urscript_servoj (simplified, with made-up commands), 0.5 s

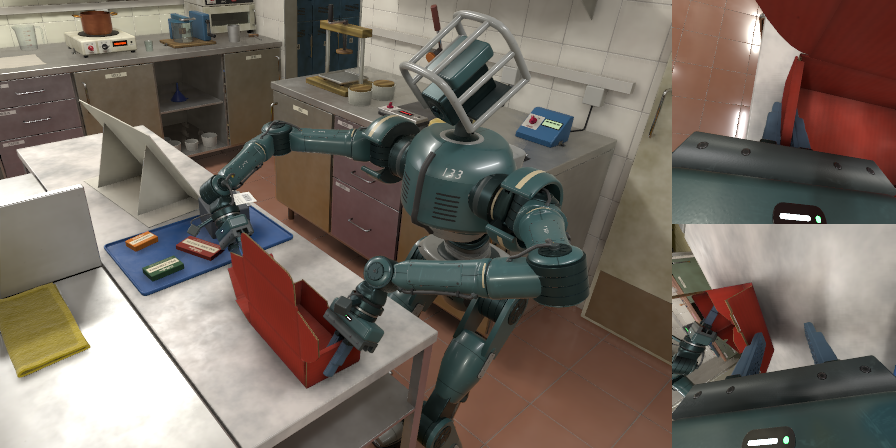R joints 87 55 -94 87 -49 62 -161, 509 -187 44, 1 71 -71, 0 -71 -71, 55. L joints 104 42 -116 113 -125 61 -96, 534 160 26, 60 -2 -80, -2 -100 1, 9. Torso joints 343. Base. Camera 978 722 751, -54 -68 -50, -79 61 3
right: servoj([1.5162, 0.9617, -1.6428, 1.5113, -0.8627, 1.0906, -2.8072])
right: rq_move(127)
left: servoj([1.8178, 0.7262, -2.0255, 1.9746, -2.1882, 1.0601, -1.6769])
left: rq_move(234)
set_torso([0.343])
set_base([0.000, 0.000, 0.0000])

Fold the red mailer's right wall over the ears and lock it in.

right: servoj([1.4167, 0.9050, -1.5590, 1.5193, -0.6197, 0.9600, -2.9225])
right: rq_move(126)
left: servoj([1.7964, 0.7280, -2.0489, 1.9855, -2.2672, 1.0445, -1.6339])
left: rq_move(238)
set_torso([0.342])
set_base([0.000, 0.000, -0.0005])
